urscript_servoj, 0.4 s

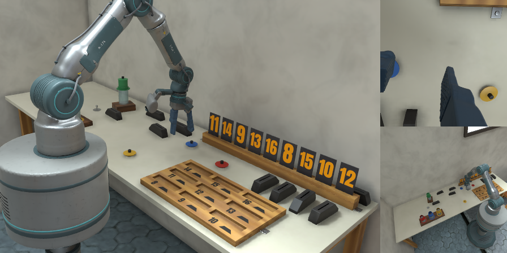R joints -10 41 105 4 38 -73, 538 99 111, -10 3 -99, -98 17 10, 68. Torso joints 246. Base. Camera -304 -1155 740, 55 75 -37, 81 -58 3
servoj([-0.1721, 0.7211, 1.8384, 0.0684, 0.6711, -1.2822])
rq_move(61)
set_torso([0.246])
set_base([0.000, 0.000, 0.0000])

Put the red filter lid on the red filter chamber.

servoj([0.0015, 0.8092, 1.7029, 0.0296, 0.7367, -1.4234])
set_base([0.000, 0.000, 0.0001])
